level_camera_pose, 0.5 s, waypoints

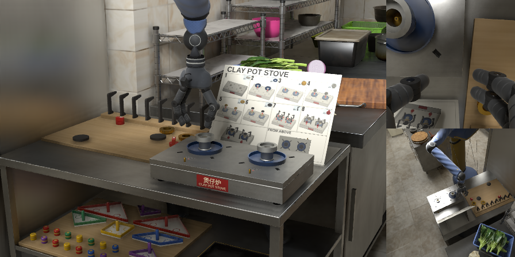R 0 540 1854, -1 100 -1, -84 0 54, 66, tips 0 -45 176, 15 43 178, -15 43 178. Base. Camera 1450, -1 29 96, 100 2 0
R500635714499600499416500554066t500500500i500500500m500500500 B500500500

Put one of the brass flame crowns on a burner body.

R492651751500600500420500560066t500499500i500501500m500501500
